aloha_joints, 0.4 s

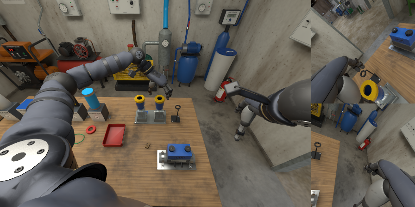R joints 111 40 -93 130 -108 88 -89, 445 -95 346, 0 0 -100, 100 0 0, 96, tips 15 -12 123, 21 106 124, 4 106 125, -13 107 122, -28 104 102. L joints 74 58 -70 90 111 -70 -54, 544 244 245, 2 -3 -100, -18 98 -3, 84, tips 15 3 124, 24 -97 126, 6 -96 125, -10 -40 66, -21 -39 60. Torso joints 776. Base. Camera 122 38 668, 61 33 -72, 47 -88 0
[1.288, 1.004, -1.227, 1.563, 1.940, -1.226, -0.938, 0.88, 0.015, 0.003, 0.124, 0.024, -0.097, 0.126, 0.006, -0.096, 0.125, -0.010, -0.040, 0.066, -0.021, -0.039, 0.060, 1.930, 0.692, -1.625, 2.274, -1.892, 1.534, -1.548, 1.00, 0.015, -0.012, 0.123, 0.021, 0.106, 0.124, 0.004, 0.106, 0.125, -0.013, 0.107, 0.122, -0.028, 0.104, 0.102, 0.776, 0.000, 0.000, 0.000]

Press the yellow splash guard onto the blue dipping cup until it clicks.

[1.316, 1.176, -1.196, 1.868, 1.960, -1.245, -0.768, 0.88, 0.015, 0.003, 0.124, 0.024, -0.097, 0.126, 0.006, -0.097, 0.125, -0.010, -0.040, 0.066, -0.021, -0.039, 0.059, 1.929, 0.693, -1.625, 2.273, -1.893, 1.533, -1.550, 1.00, 0.015, -0.012, 0.123, 0.021, 0.106, 0.124, 0.004, 0.106, 0.125, -0.013, 0.107, 0.122, -0.028, 0.104, 0.102, 0.775, 0.000, 0.000, 0.000]
